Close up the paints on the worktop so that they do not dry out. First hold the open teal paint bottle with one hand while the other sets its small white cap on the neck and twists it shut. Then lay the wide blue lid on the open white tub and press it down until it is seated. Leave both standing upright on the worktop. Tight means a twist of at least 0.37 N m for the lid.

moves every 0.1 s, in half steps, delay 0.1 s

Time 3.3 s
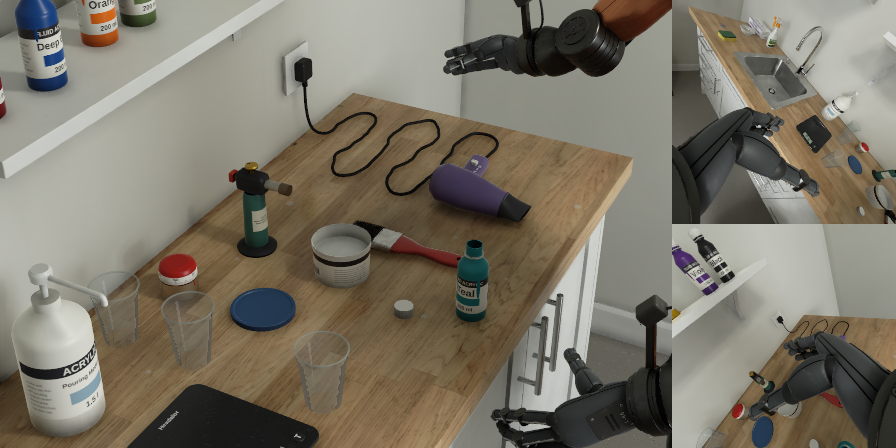C533 R541671615405532502511526596081t513490603i518589604m503590605r489590602e641604585 L551692464458532585575460552080t513510603i518411604m503411605r489410602e645616439

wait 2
Ri501500500r500491501
Rm501500500r500464495
R500500500i502500500m502500500r502447473
Rr502458456
hold
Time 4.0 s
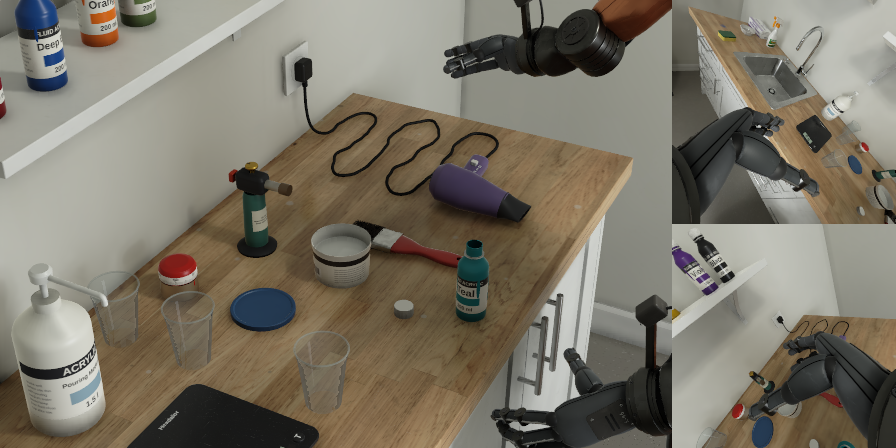C533 R541671615405532502511526596081t513490603i519589604m504590605r489552595e641604585 L551692464458532585575460552080t513510603i518411604m503411605r489410602e645616439

hold
Rr500499494
Rt500501500i500499500m500499500r500500496 Lt500499500i500501500m500501500r500501500
R500500500502496500500t500512501i500485501m500488500 L500500506500502500500t500496501i500505501m500505500r500505500
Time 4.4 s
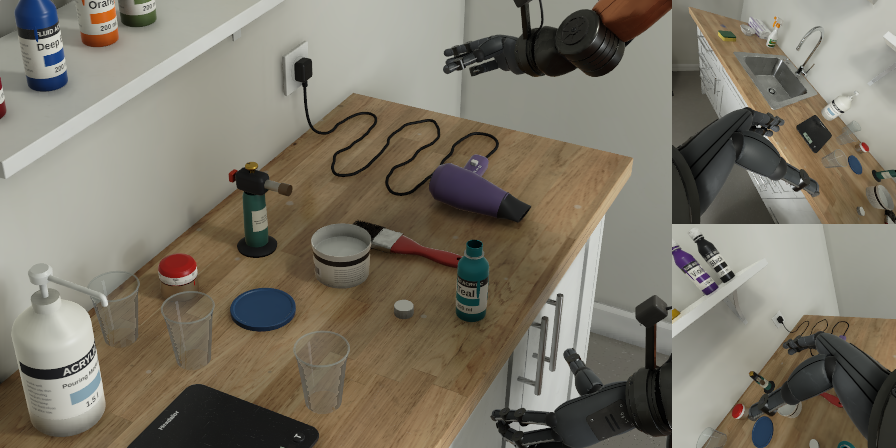C533 R541671615405532502511526596081t513489603i520589604m505590605r491533559e641604585 L551692464458532585575460552080t513510603i518411604m503411605r489410602e645616439

R500504500506492500500t500512501 L499504514502508502500t500495501i500507501r500505500
R498512500512482501500t500514501i500488500m500488500 L498508528504516504500t500494501i500506501m500505500r500505500
R496518500518472501500t500512500i500495500m500488500 L498514542504522504500t500497501i500501500m500501500r500505500
R494524500524464501500t500506500i500495500m500493500 L495520556504530506500t500490501i500504500m500502500
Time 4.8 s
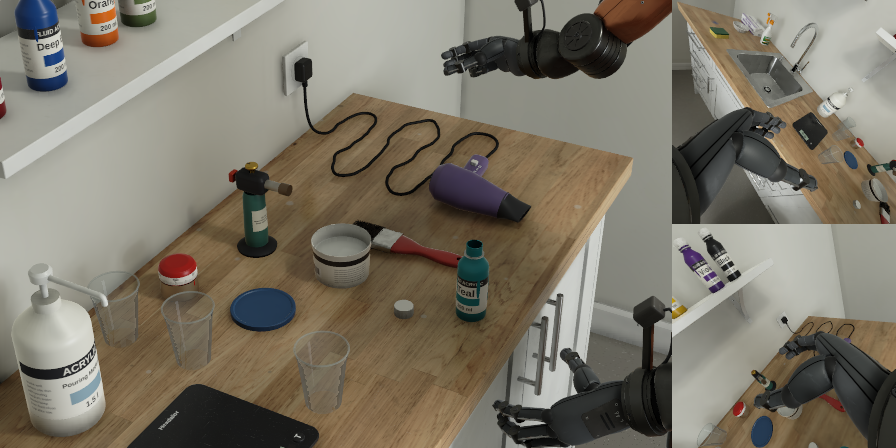C533 R540672614405532497504521598061t513502605i520574605m505578605r491534556e640605585 L551693468463530588579460547075t513505604i518418605m503416605r490415602e643617438

R492530500530456502500t500505500i500495500m500495500 L494524566506536506500t500499500i500499500m500501500r500502500
R490532497532452500500t500504500i500498500r500500499 L494526570508538506500t500492501i500504501m500503500
R492530496532450500500t501514499i500495500m500494499r500500498 L494526574508540508500t500503499i500501500m500501500
R492530496532450502500t500504500i500497500m500497500r500500499 L494524574506540508500t500494500i500505500m500502500
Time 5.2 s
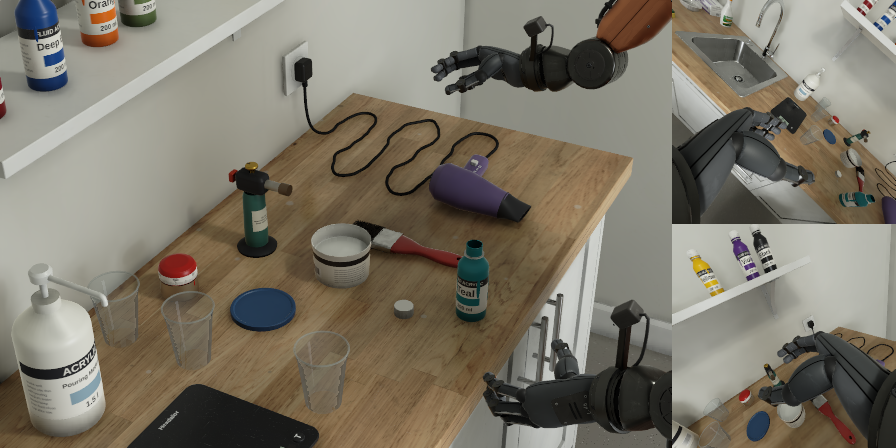C533 R539678613410534475474501596046t513510605i520569605m505570605r491534556e635607590 L551698481485525596589462524068t513500605i518419606m503417605r490419602e633623437

R492532496532450502500t500497500i500499500m500499500 L494524572506540508500t500488500i500508500m500504500
R490532495532450500500t499494500r500500501 L494524574508540508500t500504499i500497499m500501500
R490530493532450500500m500501500 L494526574508540508500
R490530493532450502500i500501500 L494526576508540508500
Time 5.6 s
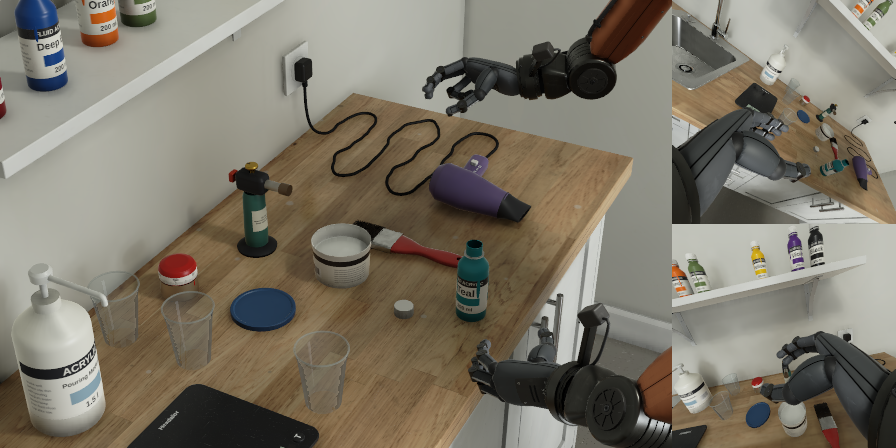C533 R537685612423542453441480578042t513513605i520567605m505567605r491534555e628611597 L550703497513520597594468494057t513493605i518426606m503421605r490419602e620633438

R490530493530452502500 L494524574506538508500i500498500
R490530495530452500500 L496524576506534506500
R490528495532452500500 L496524574506528506500
R490528493532450502500 L496526574508518508500
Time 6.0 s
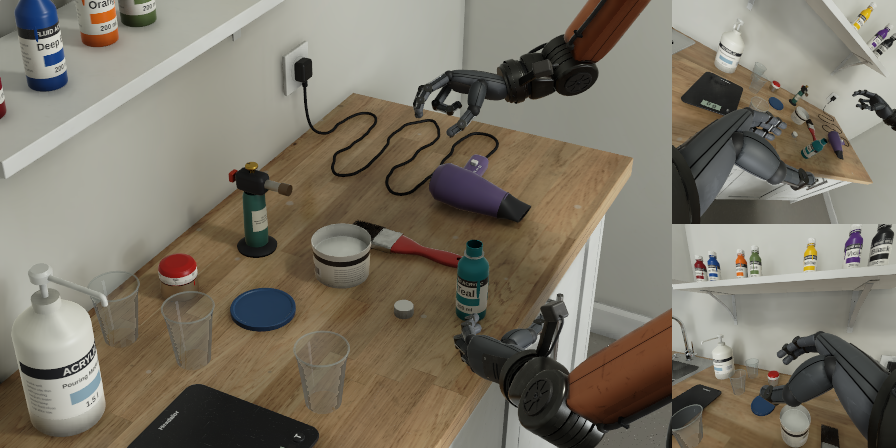C533 R535692610442554439418465546043t512511604i520567605m505567605r491534556e620617603 L550709514539518590590474466070t513502604i518419605m503420605r490419602e607644445

R490528491532450502500 L498524574508506508500
R490530491532452502500 L500524574506496508500
R490528491532452502500 L502524572506488508500
R490528491532452500500 L502526572506482506500e483534511
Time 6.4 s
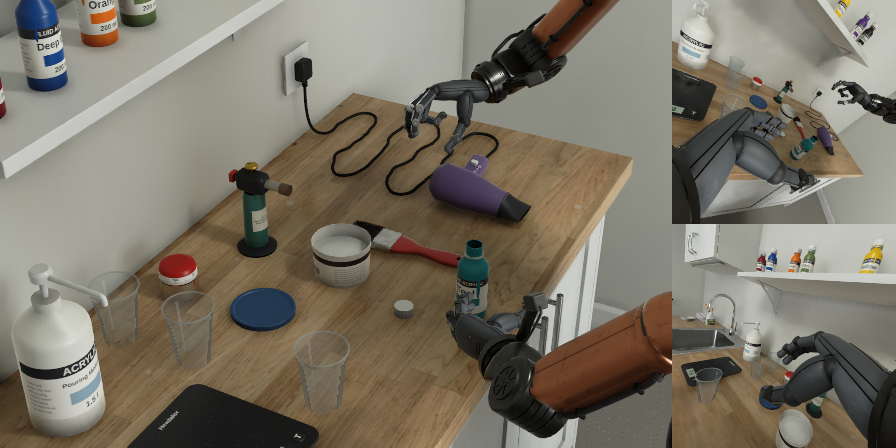C533 R534699609465569437410458504043t512511604i520567605m505567605r491534556e613624608 L549714530545516588589481458070t513502604i518419605m503419605r490419602e600653451

R488528491530452500500 L500526572506480506500e483538511
R489532489530452502500 L502524574506482508500
R489536487532452502500 L502524572506482508500
R487544485534454504500 L500526572506482506500
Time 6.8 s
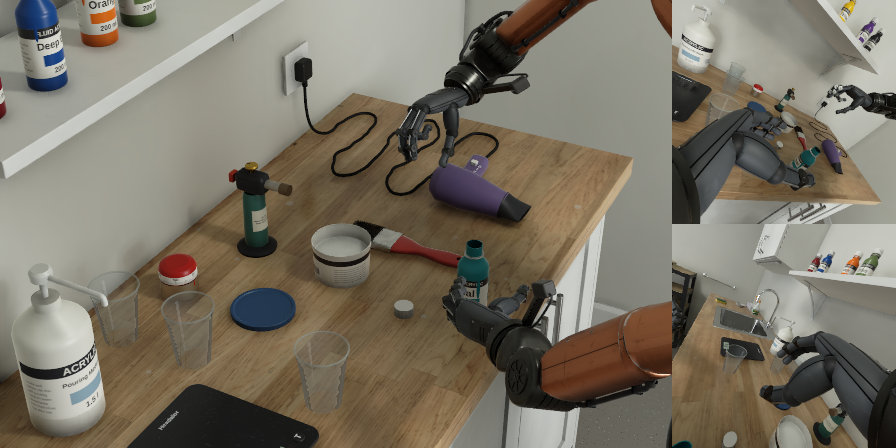C533 R532706607486583445416461463043t512511604i520567605m505567605r491534556e605631609 L549720546532514594594488469070t513502604i518419605m503419605r490419602e596662453

R485554483534454504500 L500526572508482506500
R483564481534454504500 L502524574508482508500
R481572479536456506500 L500526574506482508500
R481574479536456508500e459538486 L500530570504484506500
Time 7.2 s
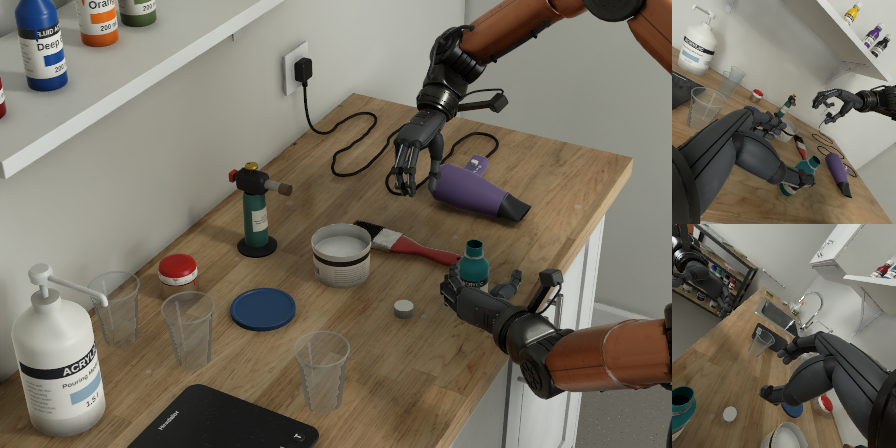C533 R529718604499594465436473428043t512511604i520567605m505567605r491534556e595639607 L549725562519510598598494481070t513502604i518419605m503419605r490419602e592674460

R481576477536456508500 L503534564504486506500
R483576479532462506500 L503538556504488504500
R487580483526468505500 L501544548504492502500
R493576490518476503500 L502544538502496502500
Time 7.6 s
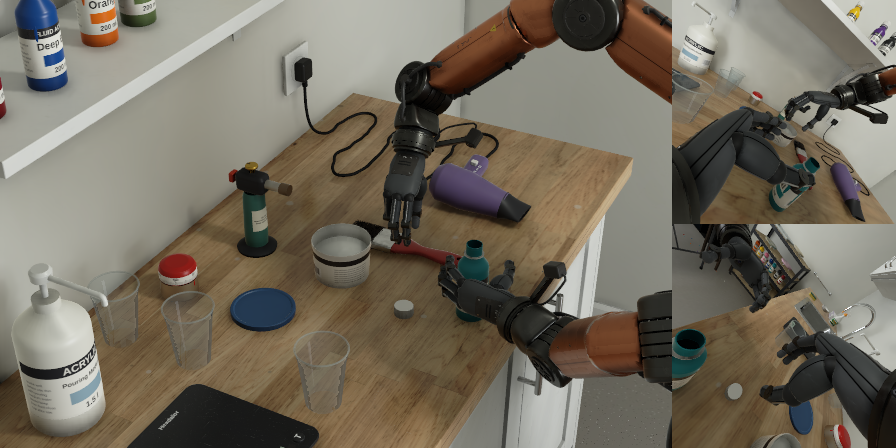C533 R525735601501600490464491407043t512511604i520567605m505567605r491534556e586648603 L549733576509508599600499491070t513502604i518419605m503419605r490419602e590683474

R496568494512486503500 L502542530
R498552498e481532489 L503532520
R500536498502498500500 L501522512
R500520498 L502512508
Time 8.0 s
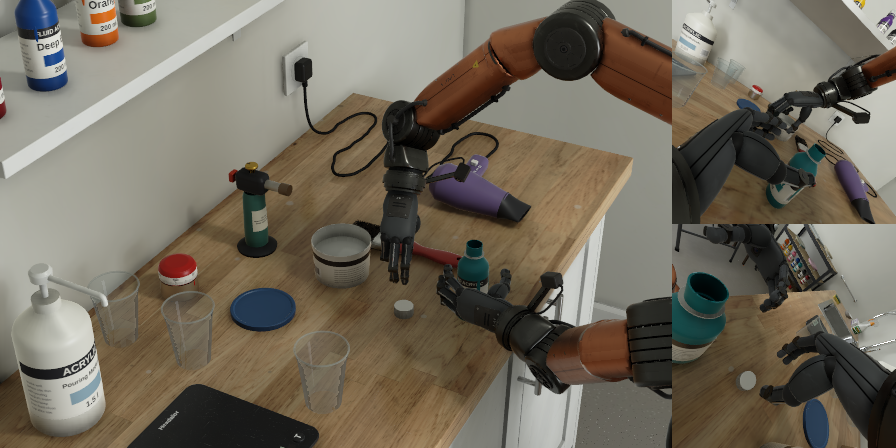C533 R524750600500600500476500403043t512511604i520567605m505567605r491534556e581656600 L549741583507507600600500493070t513502604i518419605m503419605r490419602e590691482

hold
R502500500
hold
hold
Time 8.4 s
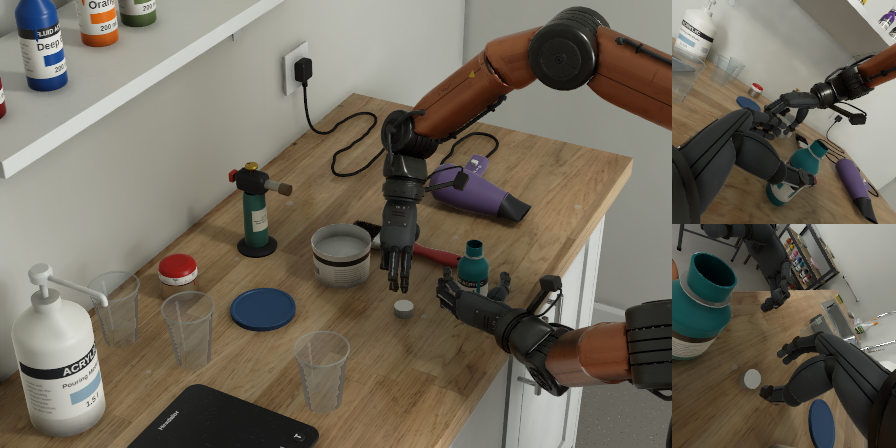C533 R524753599500600500476500403043t512511604i520567605m505567605r491534556e580658600 L549743584507507600600500493070t513502604i518419605m503419605r490419602e591693483

hold
R502504500t500501500i500499500m500499500 L502504504
R502508500 L501510512
R502516502 L503518522
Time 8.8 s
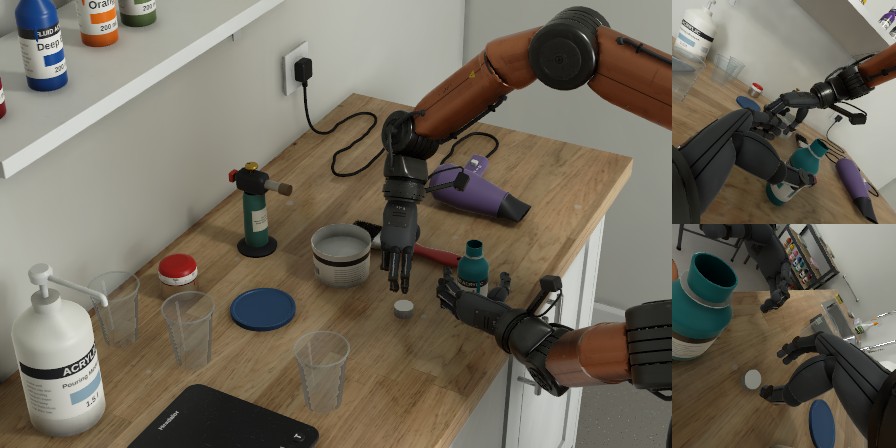C533 R524753599500600500476500403043t512512604i520567605m505567605r491534556e580659600 L549744585507507600600500493070t513502604i518419605m503419605r490419602e591693483

R502522502 L502524530t500494500i500505500m500505500r500505500
R502528502 L504530538
R502530500500500502500 L504532542t500494500i500505500m500505500r500505500
R502526500 L506530544t500496500i500502500m500501500r500503500
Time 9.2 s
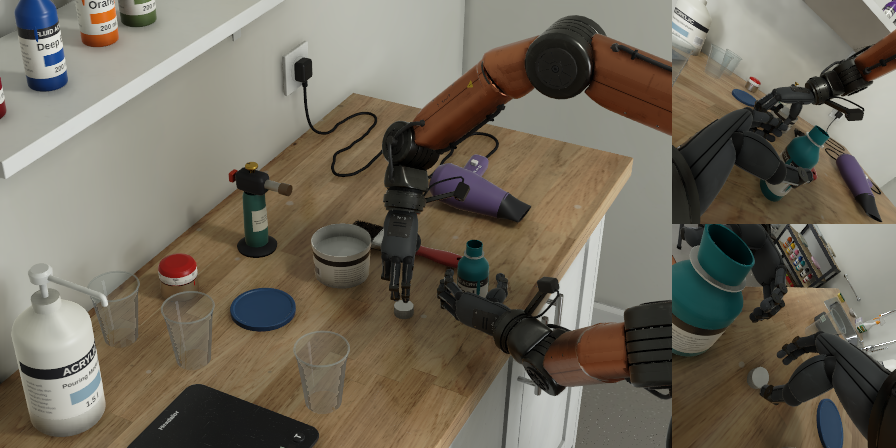C533 R524758600500600500476500403042t512512604i520567605m505566605r491534556e579662600 L550749592507507600600500493061t513497604i518424605m503424605r490423602e592698490

R502524500 L506526542t500491500i500505500m500503500r500507500
R502522500 L504518538t500494500i500505500m500505500r500505500
R502522500 L502512534t500495500i500505500m500505500r500505500
R500518500 L503506526t500495500i500505500m500505500r500505500
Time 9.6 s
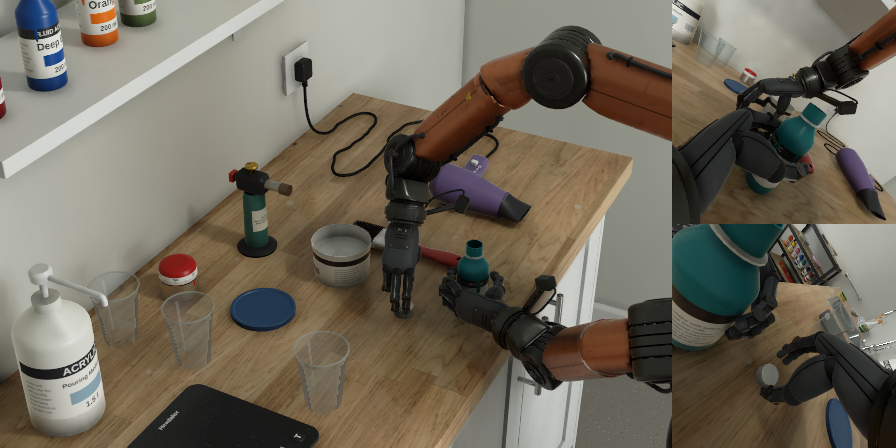C533 R525764600500600500476500403042t512512604i520567605m505566605r491534556e578666601 L551754601507507599600500492049t513490604i518429605m504428605r490429602e596705499

R500514500 L501502518i500505500m500505500r500505500
R500510500 L499500510t500496500i500505500m500505500r500505500
R500506500 L502500504t500497500i500505500m500505500r500505500
Lt500497500i500505500m500505500r500505500
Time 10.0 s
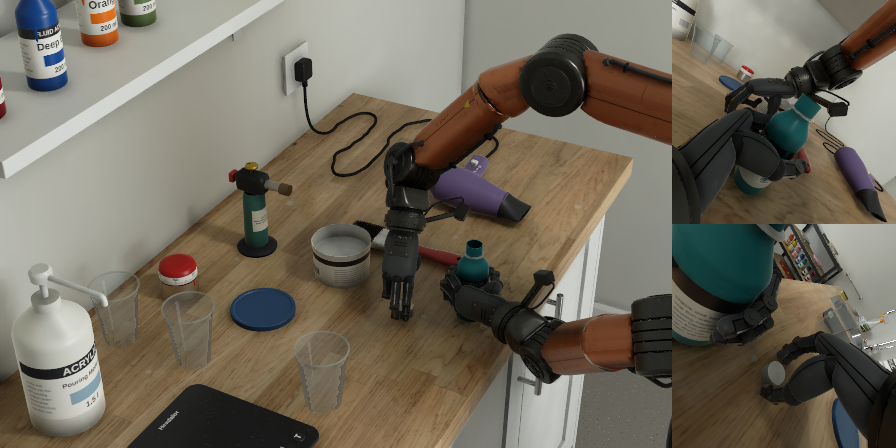C533 R525767600500600500476500403042t512512604i520567605m505566605r491534556e577669601 L551755605507507600600500493038t513486604i517435605m504434605r490435602e598706504

Lt500497500i500505500m500505500r500505500
Lt500496500i500505500m500505500r500505500
Li500505500m500505500r500505500
Lt500496500i501500500m500505500r500505500
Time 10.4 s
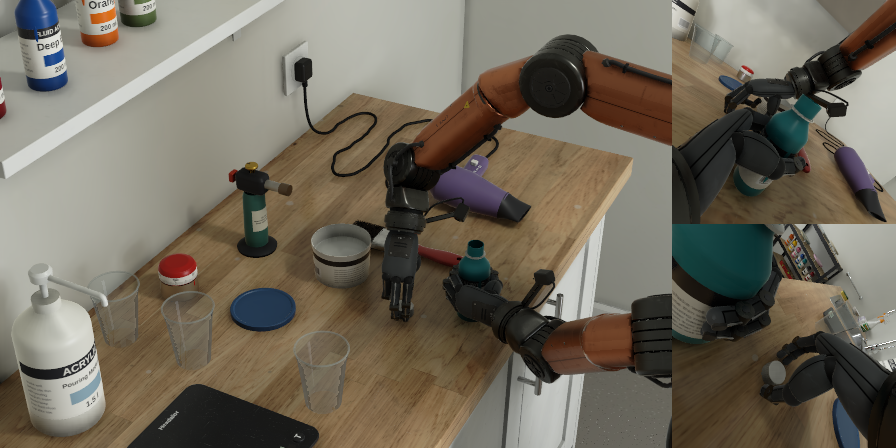C533 R525767600500600500476500403042t512512604i520567605m505566605r491534556e577669601 L551755605507507600600500493029t513482604i517441605m504440605r490441602e598706504

Lt500501500i500499500m500505500r500501500
Lm500505500r500499500
R502498498 Lm500505500
Lm500505500
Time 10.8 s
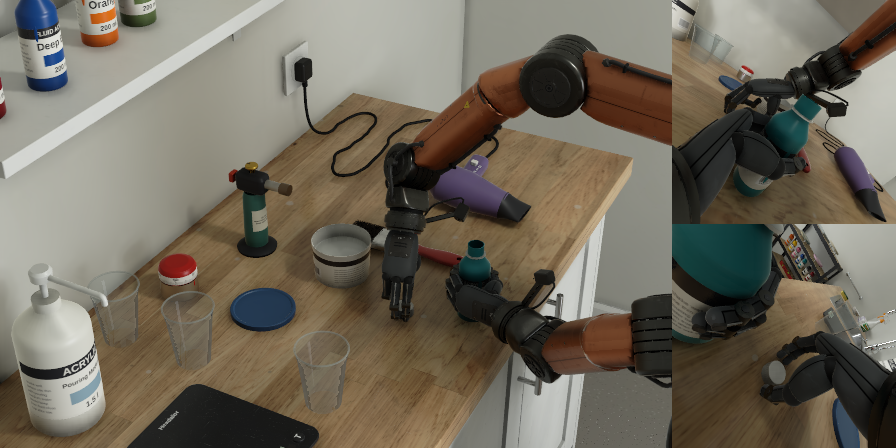C533 R525767600500600500476500403042t512512604i520567605m505566605r491534556e577669601 L551755605507507600600500493027t513483604i518440605m504446605r490442603e598706504

Lt500499500i500501500m500501500r500501500
Lt500493499i500504499m500501499
Lt501487498i500507499m500502499r500502499
R500502500 Lt501485497i500508498m500504498r500503499
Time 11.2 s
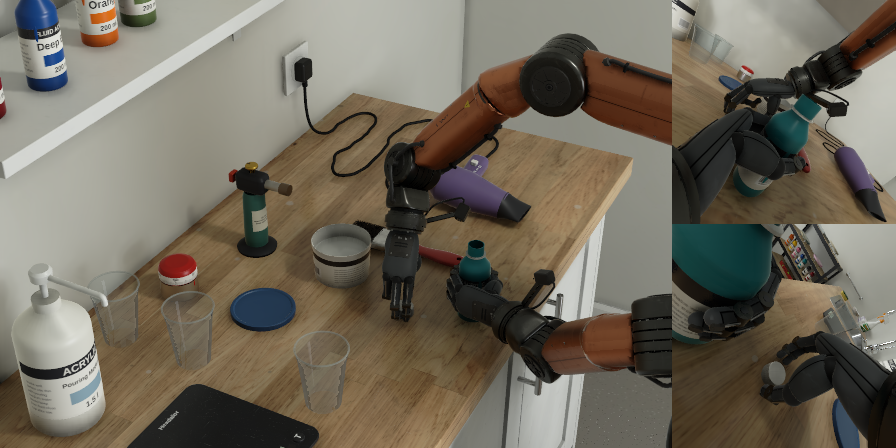C533 R525767600500600500476500403042t512512604i520567605m505566605r491534556e577669601 L551755605507507600600500493024t513481604i518442605m504448605r490442603e598706504

R500506500
R500508500 Li500508499m500506498
R500510500 Li500507499
R502510500
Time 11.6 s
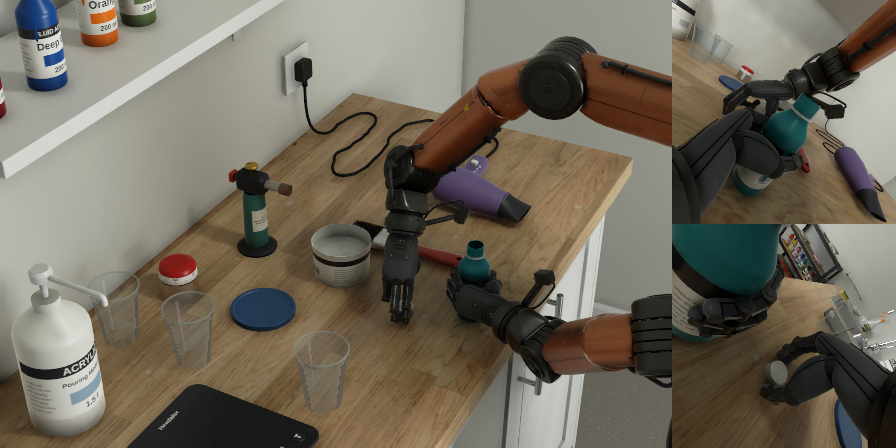C533 R525768600500600500476500403042t512512604i520567605m505566605r491534556e577670601 L551755605507507600600500493019t513478604i518443605m503449605r490443602e598706504

R502510500
R502498500m500501500
hold
hold
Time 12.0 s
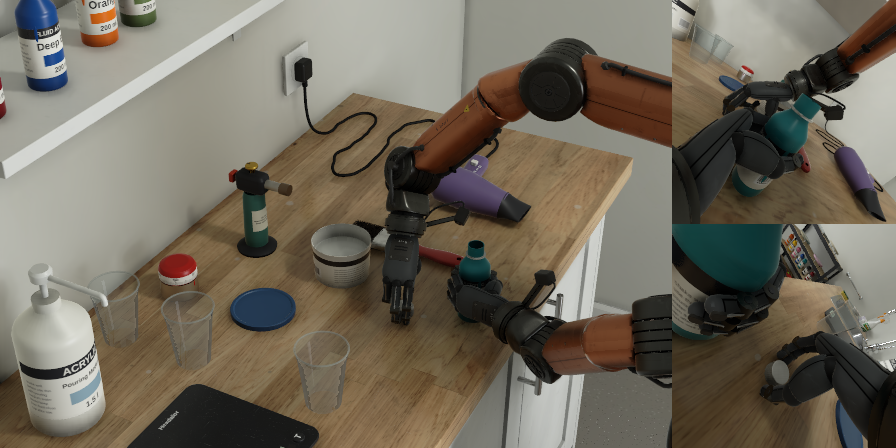C533 R525768600499600500476500403042t512512604i520567605m505567605r491534556e577671601 L551755605507507600600500493019t513478604i518443605m503449605r490444602e598707504

hold
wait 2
R500498500
R500496500
hold
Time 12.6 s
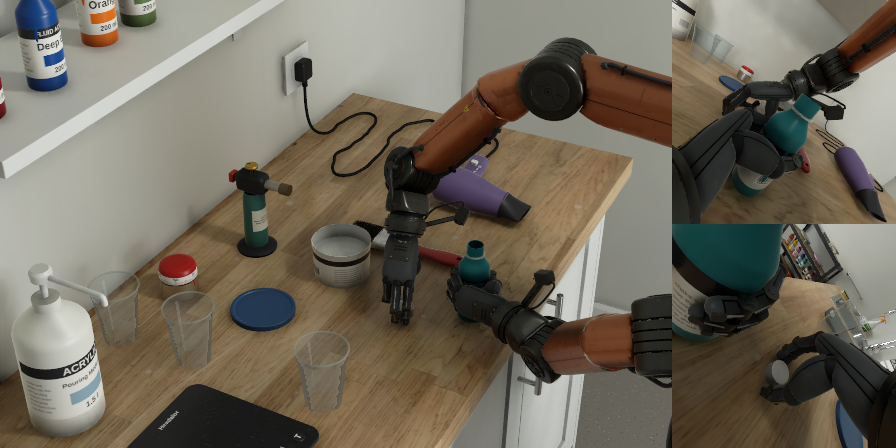C533 R525768600500600500476500403042t512512604i520567605m505567605r491534556e577671601 L551755605507507600600500493019t513478604i518443605m503449605r490444602e598706504

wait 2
R502498502
R502498504t500505500i500495500m500495500
hold
Rt500505500i500495500m500495500
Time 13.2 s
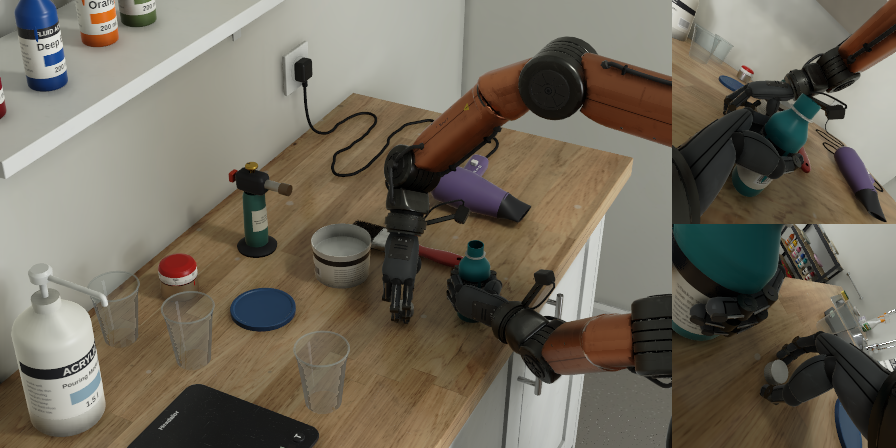C533 R525768600500600500476500403040t512513604i520565605m505566605r491534556e577670601 L551755605507507600600500493019t513478604i518443605m503449605r490444602e598706504

Rt500504500i500495500m500495500
Rt500504500i500495500m500495500
Rt500504500i500495500m500495500
Rt500499500i500495500m500495500
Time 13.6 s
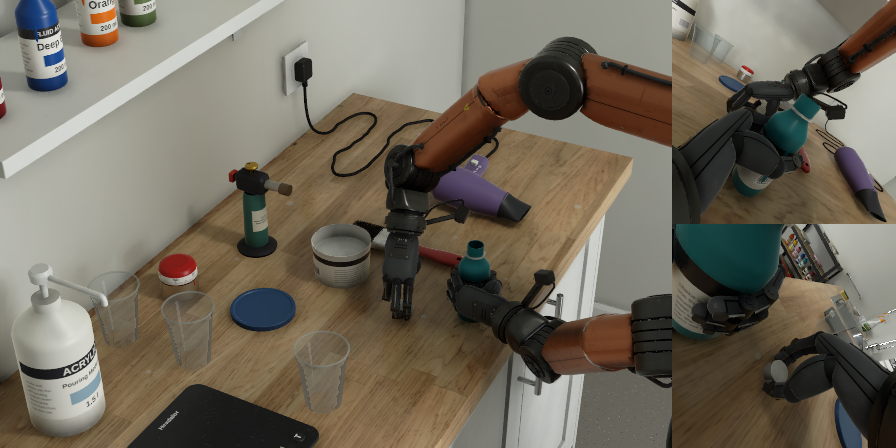C533 R525768600500600500476500403028t513518604i520559605m505559605r491534556e577670601 L551755605507507600600500493019t513478604i518443605m503449605r490444602e598706504

Rt500502500i500499500m500499500
Rt500504499r500500499
Rt501506499i500499499m500499499r500500498
hold
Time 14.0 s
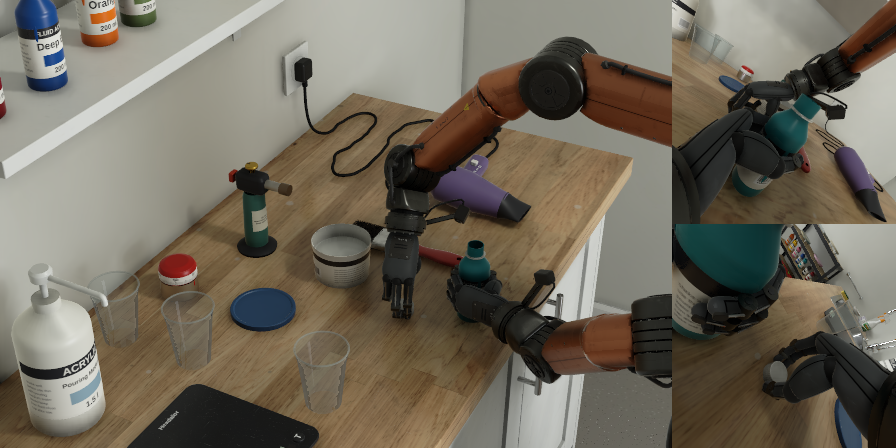C533 R525768600500600500476500403027t512518605i520557606m505558606r491534555e577670601 L551755605507507600600500493019t513478604i518443605m503449605r490444602e598707504

Rr500501498
hold
R500498500
R500494500
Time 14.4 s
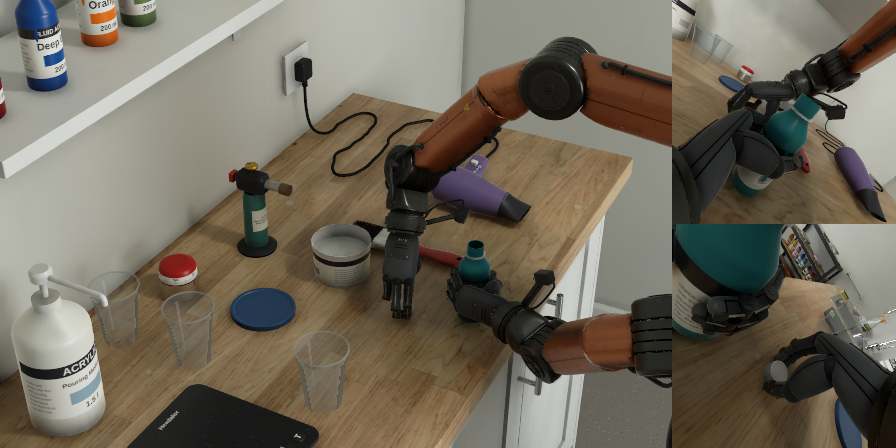C533 R525768600500600500476500403026t513519604i520557605m505558605r491534553e577670601 L551755605507507600600500493019t513478604i518443605m503449605r490444602e598706504

R500490500 Lt499489498
R502478500
R502462500 L500496500
R500444500500498500500 L500490500
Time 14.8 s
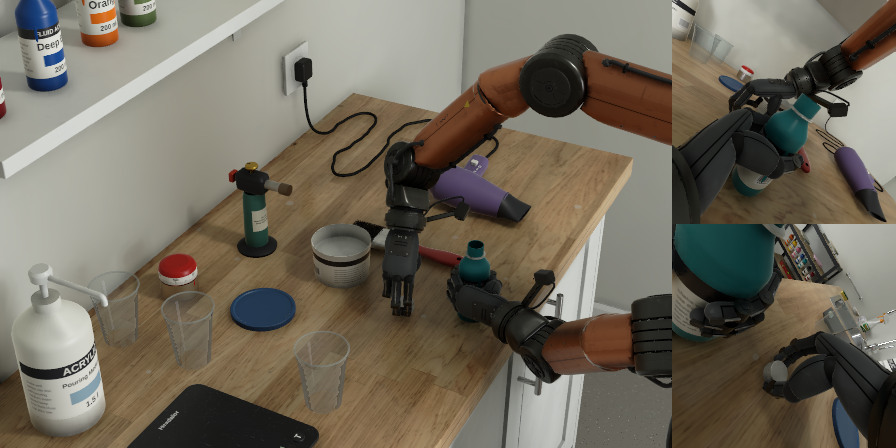C533 R525766600500600500476500403026t513519604i520557605m505558605r491535553e577668601 L551755605507507600600500493020t513479604i518443605m503449605r490444602e598706504

R500430500500494500500 L500482500
R500416500500490500500 L500472498
R500410498500486498500 L498462496
R502406500500482498500 L492456494t502489498i499507498
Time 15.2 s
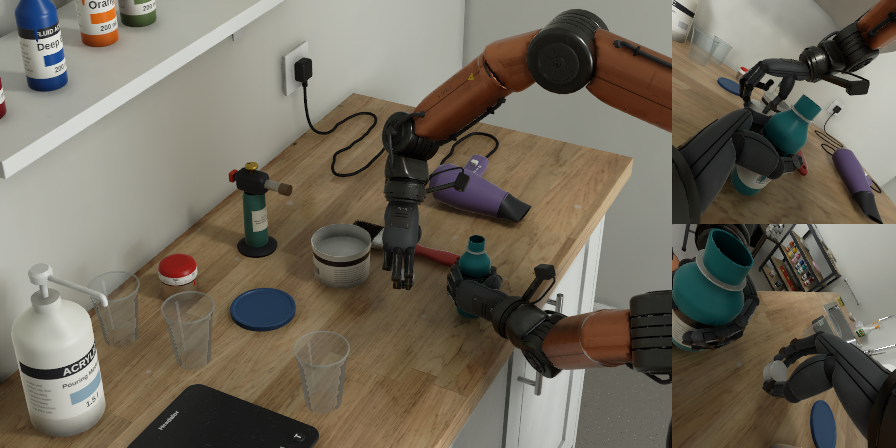C533 R525751600499600500480500402026t513519604i520557605m505558605r491535553e579658599 L551752605507507600600500493019t511479604i518443605m503449605r489443602e597704503

R500404500500478500500 L487454489
R500404498500478500500 L479454485
R502404496500478498500 L473458481
R503410490500474498500e501474474 L467464478
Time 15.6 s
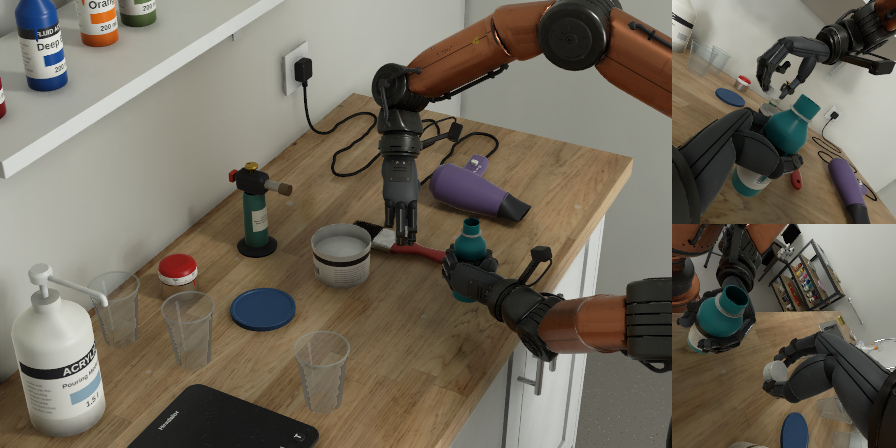C533 R525731600499600500495500400026t513519604i520557605m505558605r491535553e582649597 L548742602507507600600500493019t512479604i517444604m503449605r489444602e594696499

R503420482500472500500e498478470 L463470476
R504432468500472500500 L459478472
R506446460500474498500 L461486472
R508464454500478498500t499504500e498480466 L461490472
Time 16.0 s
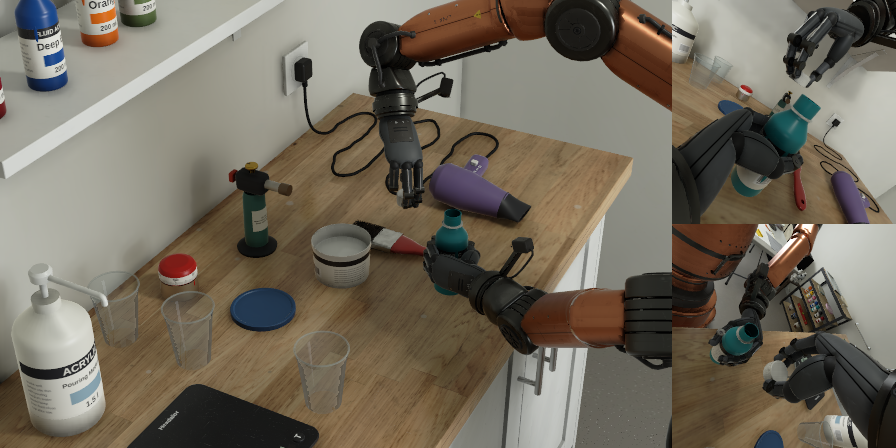C533 R525714597500600500515500401026t513519604i520557605m505558605r491535553e582643591 L540736597507507600600500493019t512479604i517444604m503449605r489444602e592693495

R511480453500484500500e500476464 L459490472
R508492454500492500500 L463492474
R508500460 L469492478
R506504472 L479494487
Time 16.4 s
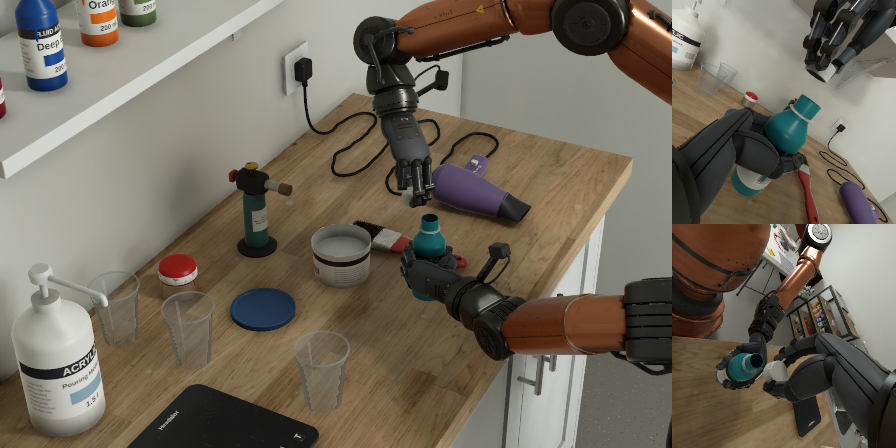C533 R527708587500600500527500404026t512519605i520557605m505558605r491535553e583638584 L532735591507507600600500493019t512479604i517444604m503449605r489444602e592693493

R505502484 L486496491
R502500492 L494498496
hold
hold
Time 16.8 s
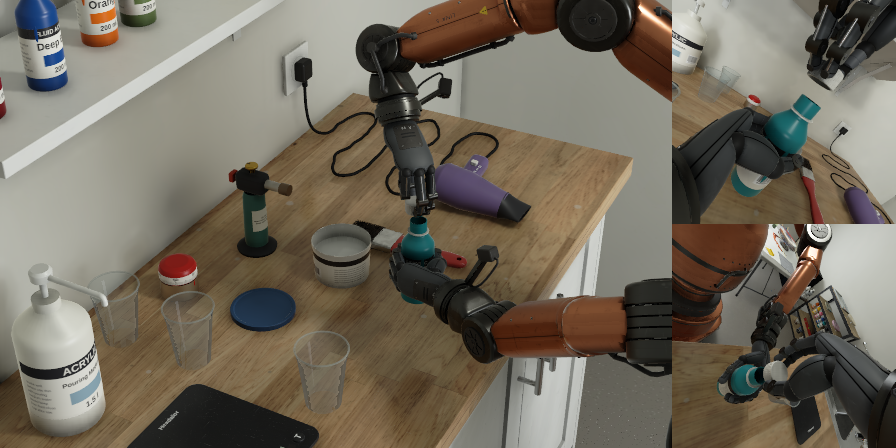C533 R528709583500600500527500404026t512519605i520557605m505558605r491535553e583636582 L528734589507507600600500493019t512479604i517444604m503449605r489444602e592693492

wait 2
Rt501506499i499498500m500497500
R502504500t502510498i499496500m500495499r500500498
R504508502i499495499 Lt503489497i500506499
R504510504t501510498i499494499m500494498r500500498
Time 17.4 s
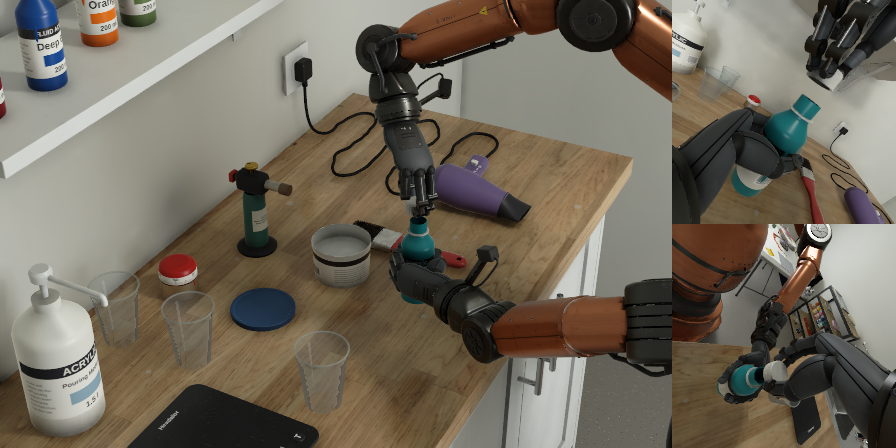C533 R528709583500600500527500404025t513520605i520557605m505558606r491535552e583636583 L528734589507507600600500493019t512479604i517444604m503449605r489444602e592693492

R504510504r500500498
R504510502r500501498
R504510500 Lt500490499m500505498r500502500
R504510500i500495499r500501498
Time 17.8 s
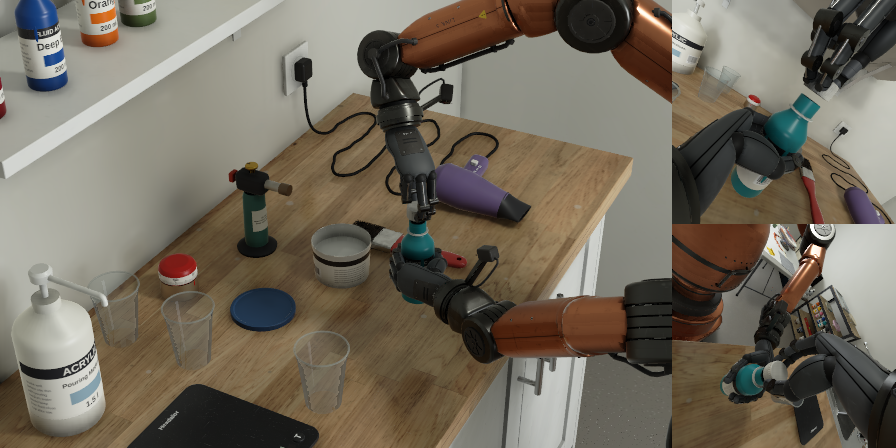C533 R528712583500600500527500404024t513520605i520556606m505557605r491535549e583637583 L528734589507507600600500493018t514478603i517444604m503450605r490444602e592693492

R502510500
R500510500
R500510500
R502512500500498500500
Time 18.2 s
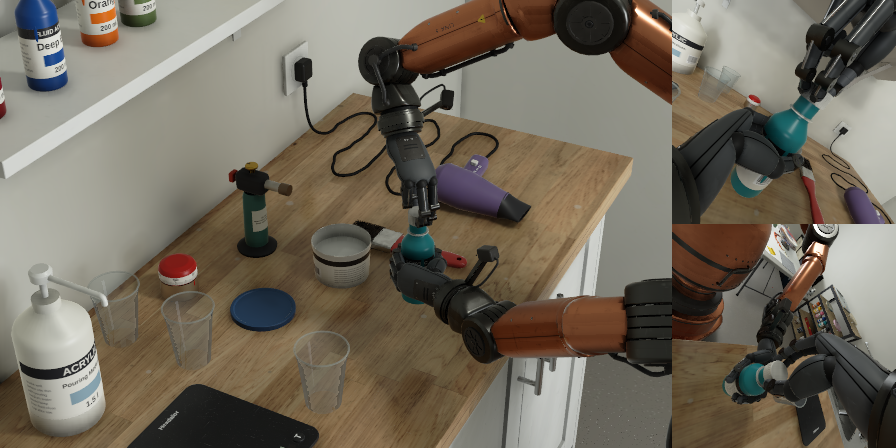C533 R529714583500600500527500404024t513520605i520556606m505557605r491536548e583637583 L528734589507507600600500493019t513479604i517444604m503450605r489445602e592693492

R502514500
R500496500500500500500 L500498500
R500490498 L500498500
hold
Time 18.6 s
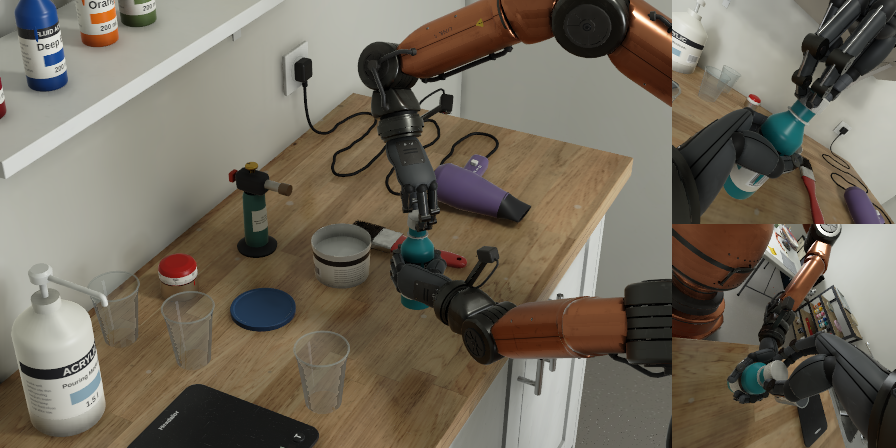C533 R529715584500600500527500404024t513520605i520556606m505557605r491536548e582638583 L528734589507506600600500493017t512477604i517444604m503452604r489446602e592693493

hold
Lt502490498i500507499m501501499r500502500
hold
L502500500502500500500t503484496i500510498m500503499r500502499
L502500500508500500500t503483495i500511497r500503499
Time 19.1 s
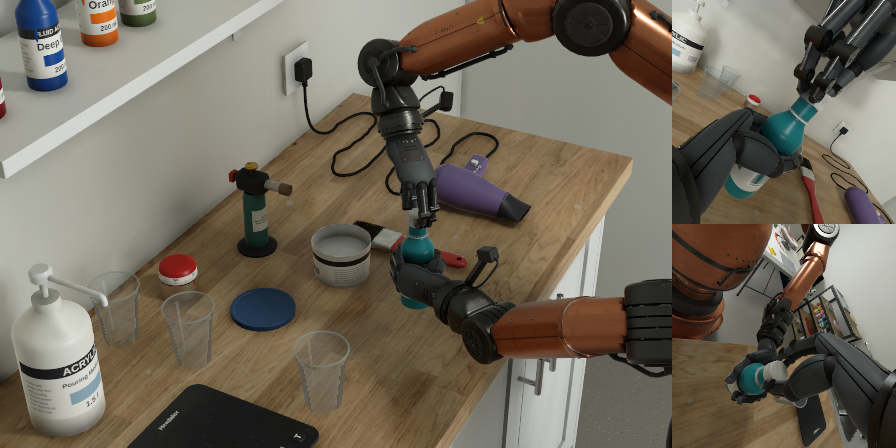C533 R529715583500600500527500404024t513520605i520556606m505557605r491536548e582638583 L528734589507506600600500493017t512477604i517444605m504452604r489447602e592693493

L500500502512500501500m500503499
L500500502512500503500r500501500
L502500502510500503500
hold
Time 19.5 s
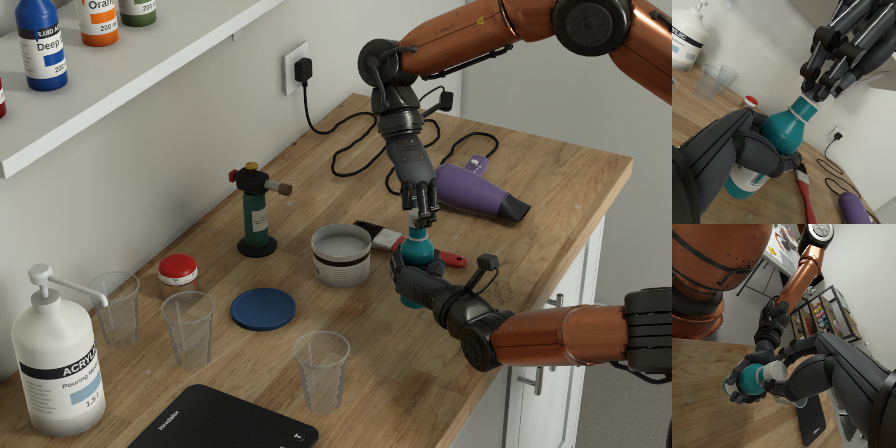C533 R529715583500600500527500404024t513520605i520556606m505557605r491536548e582638583 L528734590507499600600502493014t513476603i517445604m504452604r489448602e593697494

Lr500502499
hold
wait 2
R502502498
R502504496
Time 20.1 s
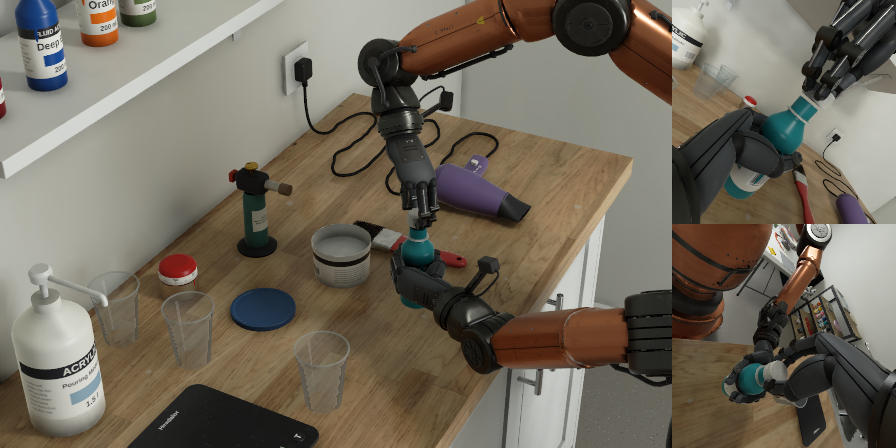C533 R529715583500600500527500404024t513520605i520556606m505557605r491536548e582638583 L528734590507497600600502493014t513476603i517445604m504452604r489448601e593698495

R500504496
R500504498
R500504500
R502504500
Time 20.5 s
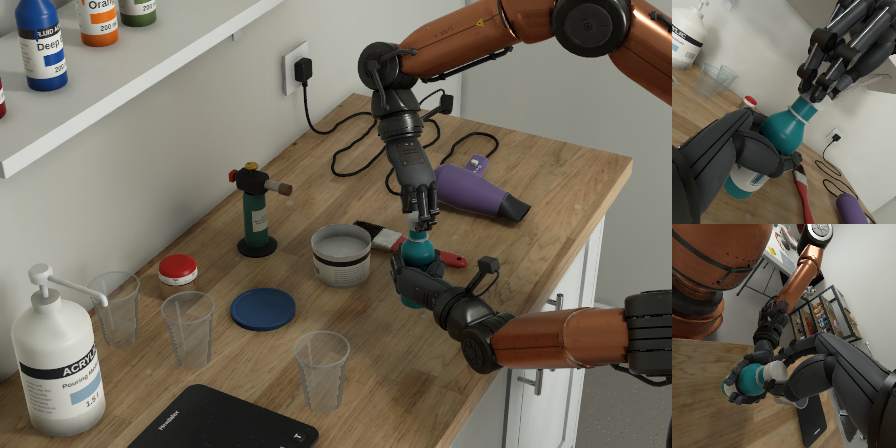C533 R529716583500600500527500404024t513520605i520556606m505557605r491536548e582638583 L528734590507497600600502493014t513476603i517445604m504452604r489448601e593698495

R502504500
R502506500
R500506500
R500504500
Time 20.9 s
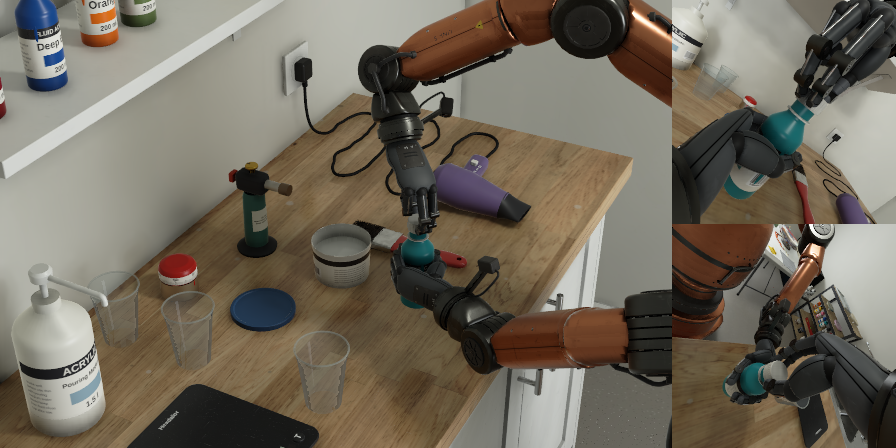C533 R529717583500600500527500404024t513520605i520556606m505557605r491536548e582639583 L528734590507497600600502493014t513476603i517445604m504452604r489448601e593698495

R502504500
R502506500
hold
R500504500
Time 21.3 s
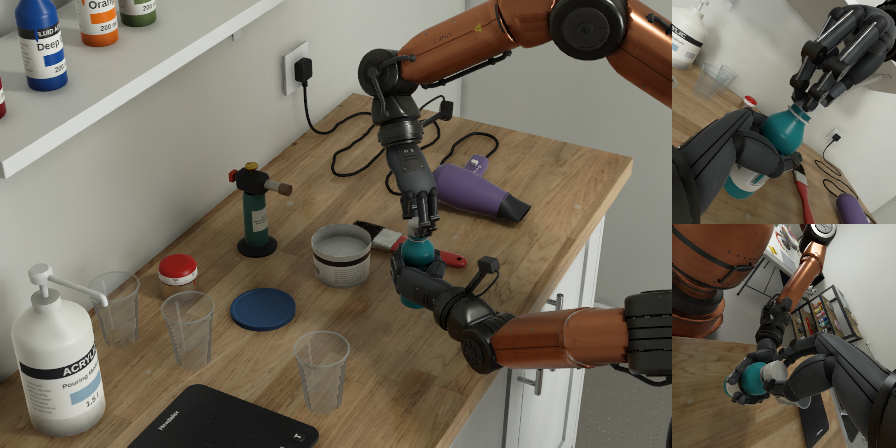C533 R529718583500600500527500404024t513520605i520556606m505557605r491536548e581639583 L528734590507497600600502493014t513476603i517445604m504452604r489448601e593698495

hold
R502498500 L500498500
hold
L502498500
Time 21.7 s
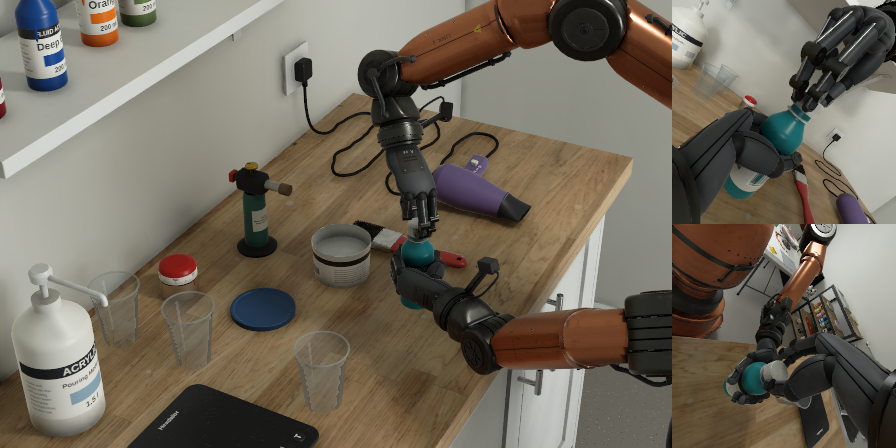C533 R529718583500600500527500404024t513520605i520556606m505557605r491536548e581639583 L528735590507497600600502493014t513476603i517445604m504452604r489448601e593698495

hold
hold
hold
R500500500500526500500t500512497i499495498r500500499 Lt502485496m500501500
R500500500500556502500t500514496i499493498m500493498
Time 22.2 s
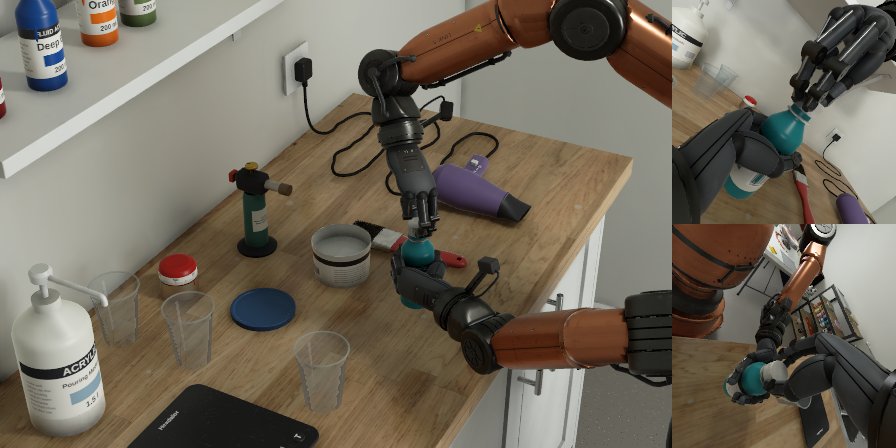C533 R529718583500600500527500404024t513520605i520556606m505557605r491536548e581639583 L528735590507497600600502493014t513476603i517445604m504452604r489448601e593698495

R500498500500580502500t501515496
R500498500500596502500
R500500500500604502500
R500500500500606502500
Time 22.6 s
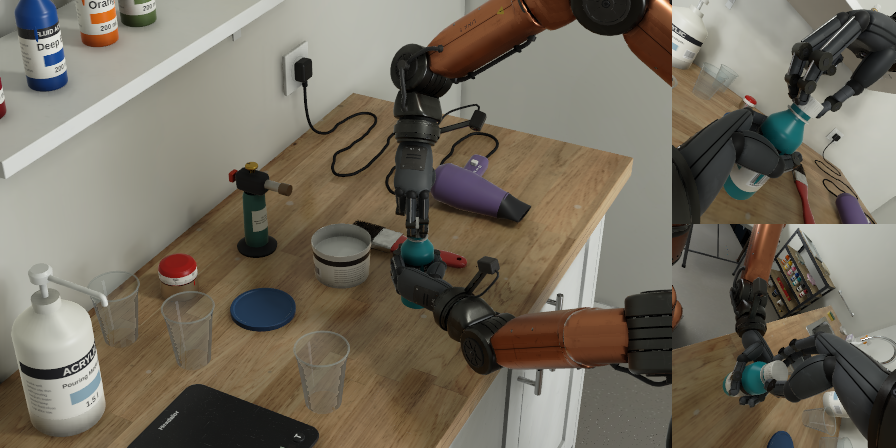C533 R528718583500600500472500404024t512521604i521556605m506558606r491536547e589629583 L528734590507497600600502493015t513476603i517445604m504452604r489448601e593698495

R500498502500606502500
R498498502500600502500
R500500502500574500500
R500500502500548500500
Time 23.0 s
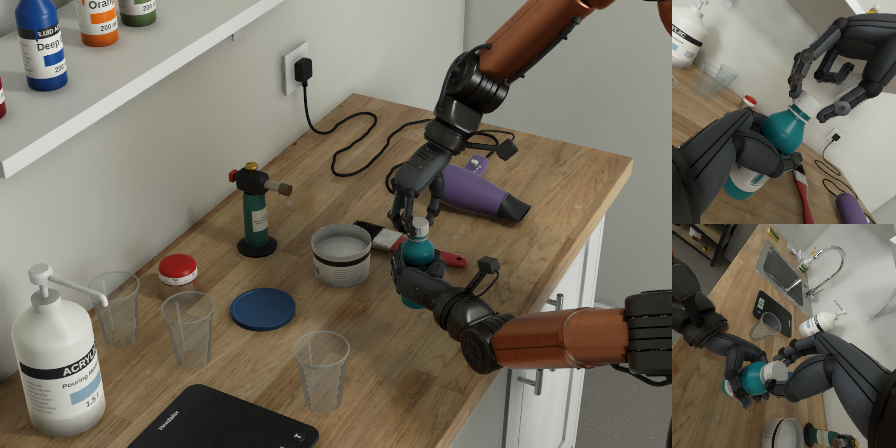C533 R528719583500600500413500451023t512520604i521555605m506558606r491536547e600619581 L528734590507497600600502493015t513476603i517445604m504452604r489448601e593698495

R498500502502534500500
R500498502502530500500
R500498500500530502500e511496513
R500500500500532502500t503514496i498493498m499492497
